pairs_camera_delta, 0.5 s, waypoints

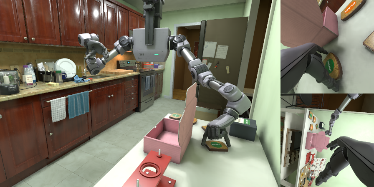R -257 -207 898, 5 72 -69, 100 0 6, 96, tips 15 -12 123, 26 105 124, 5 106 125, -16 106 122, -40 102 103. L 347 230 699, -4 99 -11, 100 5 5, 71, tips 15 12 123, 26 -105 125, 5 -43 74, -11 -40 66, -27 -38 60. Base. Camera 404, 2 -97 -24

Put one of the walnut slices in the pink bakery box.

R: position x=+0 y=+0 z=+0 rotation rx=-0.3 ry=+0.2 rz=+0.0 ring ring_x=+0 ring_y=+0 ring_z=+0 | L: position x=+0 y=+0 z=+0 grip=-15 thumb thumb_x=+0 thumb_y=-10 thumb_z=+1 index index_x=-1 index_y=+10 index_z=+1 middle middle_x=+0 middle_y=+0 middle_z=+0 ring ring_x=+0 ring_y=+0 ring_z=+0 little little_x=+0 little_y=+0 little_z=+1 | base forward=+0 left=+0 turn_left=+0.0
